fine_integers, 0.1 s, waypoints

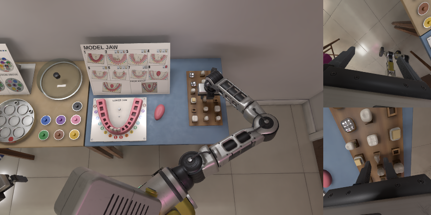R 276 -538 75, 0 0 -100, -60 -80 0, 33. L 414 375 259, 0 0 -100, 0 -100 0, 110. Base. Camera 60 -99 1207, 26 -19 -95, -61 -79 -1
27607,-53847,7503,-29757,9946,6,3329,41356,37518,25902,31415,0,-1,11000,0,0,0

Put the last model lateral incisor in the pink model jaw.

27565,-53809,4409,-29842,9853,17,3329,41357,37525,25906,31415,0,0,11000,79,-28,3
